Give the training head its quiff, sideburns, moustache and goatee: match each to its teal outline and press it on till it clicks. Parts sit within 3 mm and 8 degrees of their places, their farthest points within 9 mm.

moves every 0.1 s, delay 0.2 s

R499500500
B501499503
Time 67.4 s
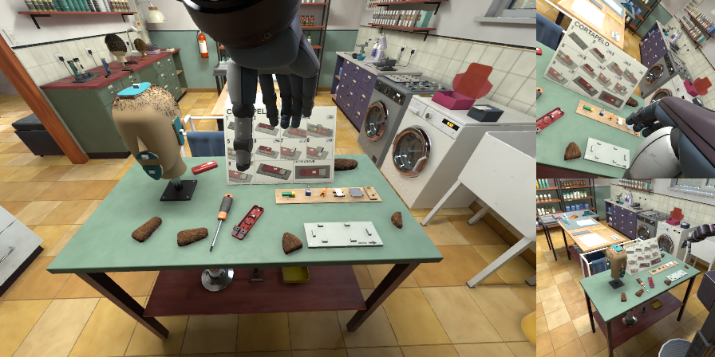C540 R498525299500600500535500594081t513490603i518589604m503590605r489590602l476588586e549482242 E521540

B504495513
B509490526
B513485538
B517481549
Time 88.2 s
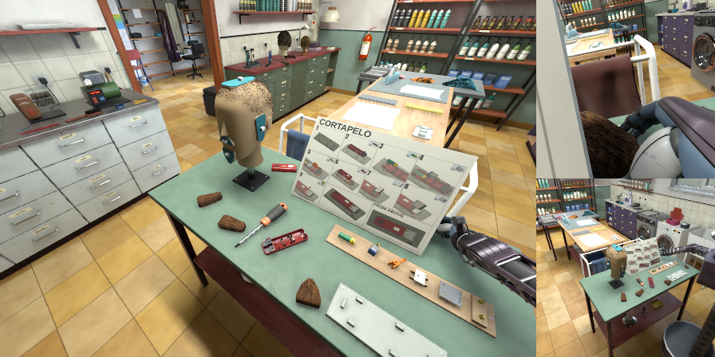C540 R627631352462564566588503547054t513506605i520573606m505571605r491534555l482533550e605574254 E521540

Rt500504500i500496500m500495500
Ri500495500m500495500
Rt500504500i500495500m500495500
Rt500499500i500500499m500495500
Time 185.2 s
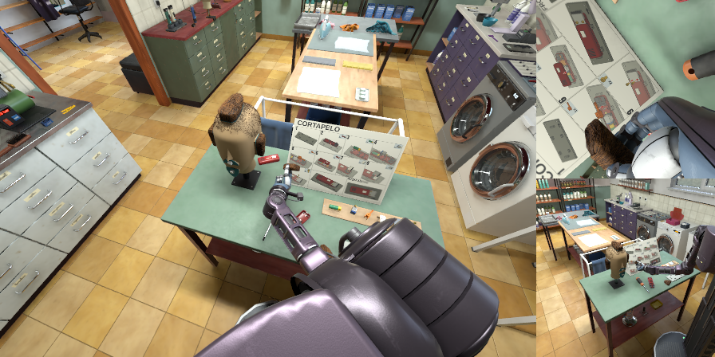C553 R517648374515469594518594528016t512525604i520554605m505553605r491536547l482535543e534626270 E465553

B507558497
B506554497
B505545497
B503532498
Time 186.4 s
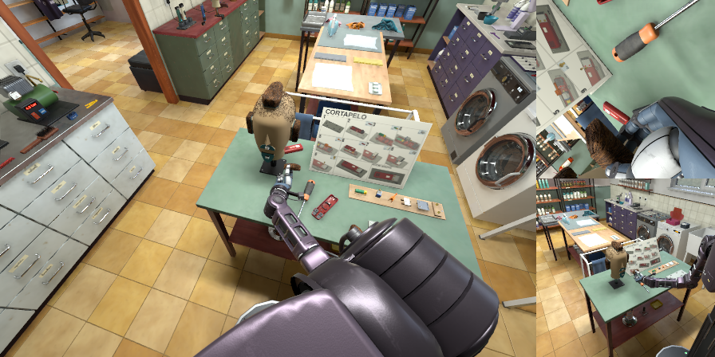C553 R518648375515469594518594528016t513524604i520554605m505552605r491536547l482535543e535626271 E465553

hold
hold
hold
R494491498499501502500e502499503
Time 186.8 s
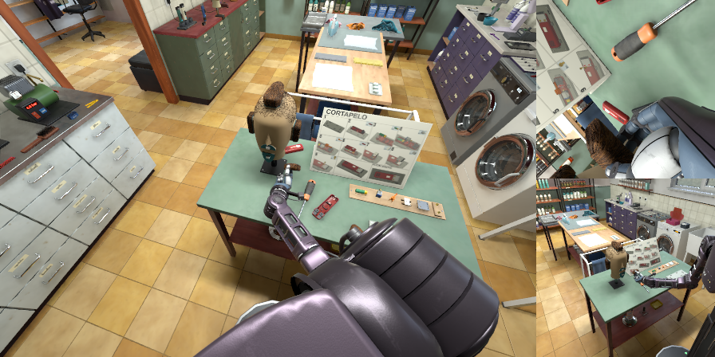C553 R518648375515469594518594528016t513524604i520554605m505552605r491536547l482535543e535626271 E465553

R487483498497503504500e502499507
R474481497494505506500e494498513
R462485496492505507500e485497519
R453489495490505508500e476496519
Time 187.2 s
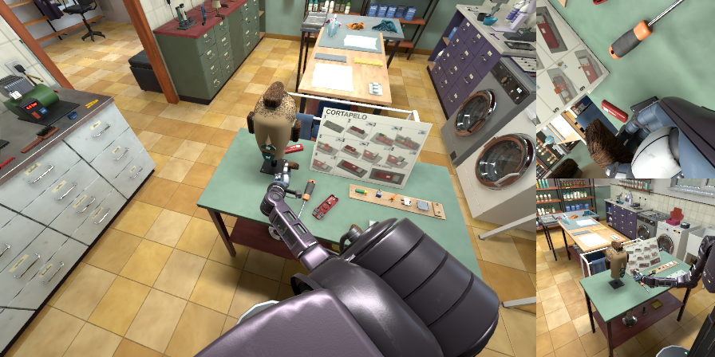C553 R513644374520474595514596523016t513524604i520554605m505552605r491536547l482535543e535626274 E465553

R451492495489504508500t502525490m500489496e467496516
R457493499489502507500e462495511
R465493504490501506500e464493510
R480494509492500505500
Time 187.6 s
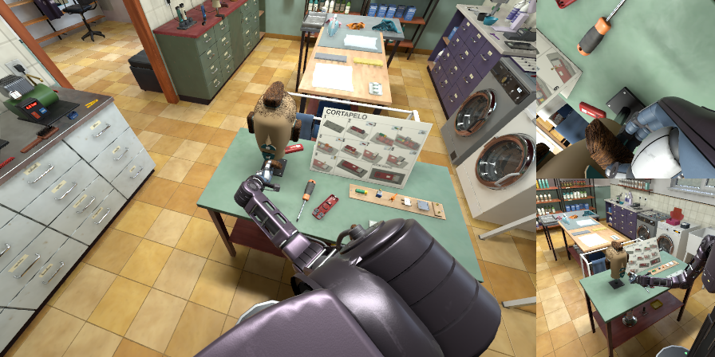C553 R496641372527491596505600508016t513525604i520554605m506553605r491536547l482535543e523624280 E465553

R493495511495500503500
R500497508
hold
hold
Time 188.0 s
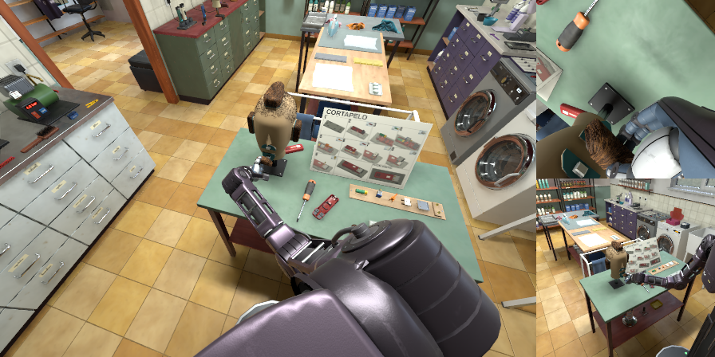C553 R491639376528500596500600500016t512525604i520554605m506553605r491536547l482535543e516622284 E465553

hold
hold
hold
R500499502500499500500
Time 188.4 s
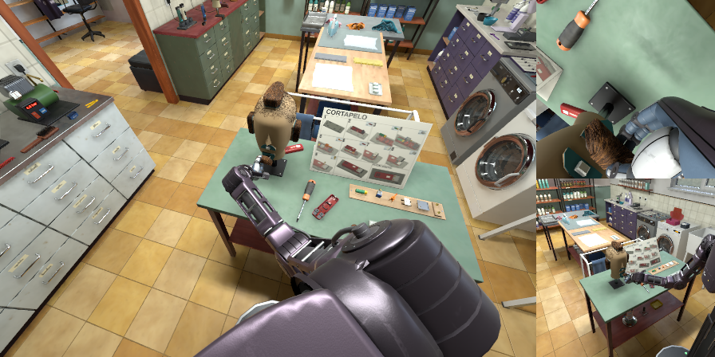C553 R491639377527500596500600500016t512525604i520554605m506553605r491536547l482535543e516622284 E465553

R501498505499497499500
R503496509499496498500
R504496511499496498500i499487496m499488494
R504497513
R503498513500498499500
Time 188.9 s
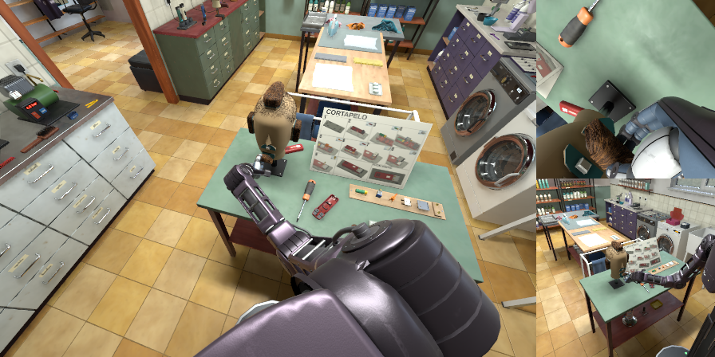C553 R491638379524501597502600499016t512525604i520554605m506553605r491536547l482535543e518621286 E465553

R503498511
R502499508
R501499505
R501500504
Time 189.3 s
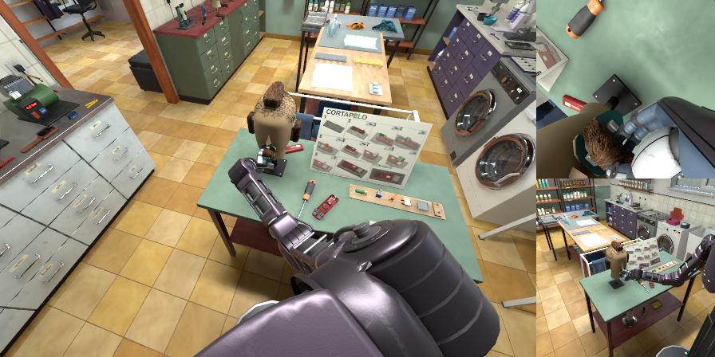C553 R493638385521500598503600499016t512524604i521553605m506553605r491536547l482535543e518619290 E465553

R501499503
R501499503
R501499503
R501499503
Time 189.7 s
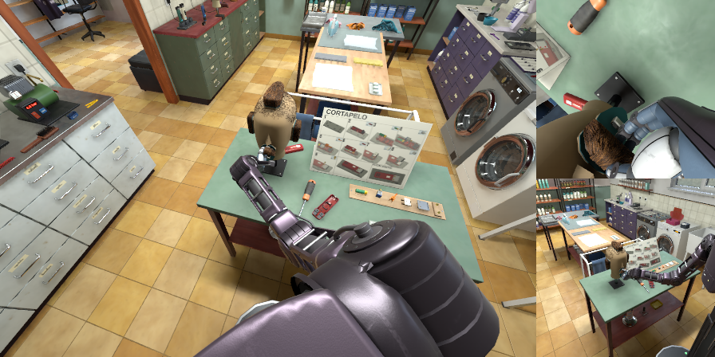C553 R493638387522501598503600499016t512524604i521553605m506553605r491536547l482535543e518619291 E465553

R500499502t504525490
R500499501
hold
hold
